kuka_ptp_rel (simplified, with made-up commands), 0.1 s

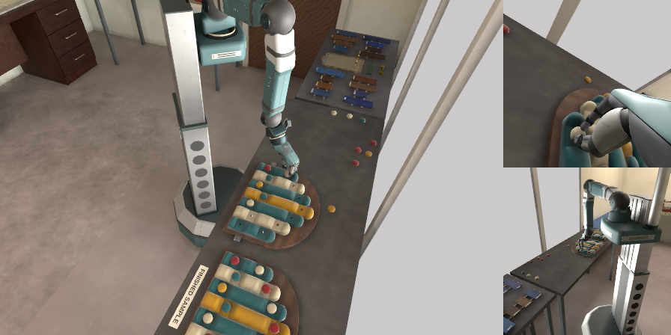R joints 72 73 112 -42 0, 215 -428 49, 0 -1 -100, 31 -95 1, 2, tips 15 34 124, 16 59 125, 6 44 71. Torso joints 864. Base. Camera -189 -1177 997, 21 64 -74, 96 -29 2

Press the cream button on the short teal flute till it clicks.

PTP_REL {A1 0.01, A2 -1.63, A3 1.59, A4 -0.06, A5 -0.01}
GRIP(8.6)
SET_thumb({thumb_x 0.0, thumb_y -7.8, thumb_z 0.0})
SET_index({index_x -1.0, index_y 8.2, index_z 0.0})
SET_middle({middle_x 0.1, middle_y 0.1, middle_z 2.9})
